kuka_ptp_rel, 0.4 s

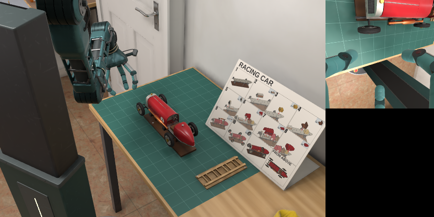R joints -23 9 107 -13 -101 164, 388 55 165, -26 -46 -85, -80 -38 46, 79, tips 0 -48 153, 42 24 152, -42 24 152. Torso joints 785. Base. Camera -577 -641 997, 69 37 -62, 47 -88 -2

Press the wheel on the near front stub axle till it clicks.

END
